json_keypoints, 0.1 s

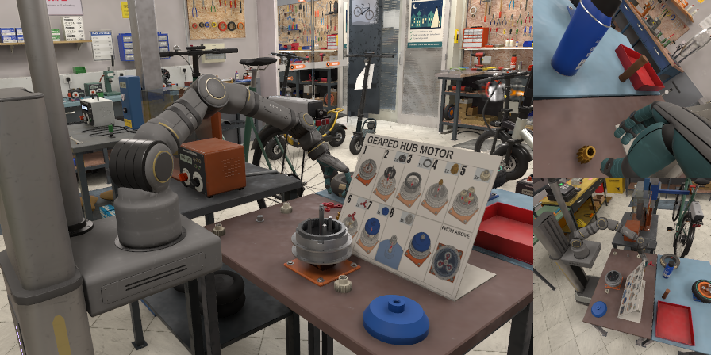R 630 9 95, -1 0 -100, 50 -87 -1, 30, tips 12 18 105, 18 60 105, 4 61 105. Base. Camera -260 -860 520, 57 77 -29, 80 -60 -4
{"arm": {"points": [631.6, 8.4, 215.0, 617.6, 30.1, 95.2, 642.2, -12.9, 94.8], "thumb": [12.3, 18.5, 104.8], "index": [17.7, 60.4, 105.3], "middle": [3.5, 61.0, 104.9]}, "base": [0.0, 0.0, 0.000]}

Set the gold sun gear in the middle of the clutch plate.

{"arm": {"points": [639.1, 4.5, 211.8, 625.9, 26.3, 91.9, 650.8, -16.9, 91.6], "thumb": [12.2, 18.2, 104.8], "middle": [3.6, 61.2, 104.9]}, "base": [0.0, 0.1, 0.000]}
